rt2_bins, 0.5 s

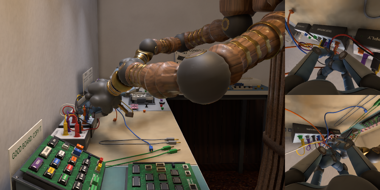R 594 -114 159, 47 66 -59, 0 67 74, 0, tips 0 21 145, 10 0 174, 0 -23 106, -10 0 174. L 715 -39 100, 58 -58 -57, -21 57 -80, 0, tips 0 -20 151, 5 0 170, 0 24 108, -19 0 179. Base. Camera 581 1174 383, -6 -98 -18, -100 6 0

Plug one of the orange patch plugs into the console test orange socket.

0 128 128 128 128 128 128 255 128 128 127 128 128 128 128 128 128 128 128 128 129 125 128 128 128 128 255 128 128 128 128 128 128 128 128 128 128 128 128 128 128 128
